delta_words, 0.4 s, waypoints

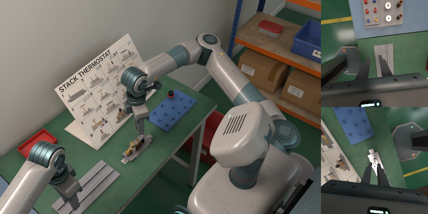R -89 928 721, 0 100 0, 35 0 -94, 19. L -290 909 418, 1 100 0, -80 1 60, 33. Base. Camera 1026, -1 74 67, 100 1 0

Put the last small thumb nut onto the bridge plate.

R right 8 down 19 away 2 close 9 L right 0 B500500500
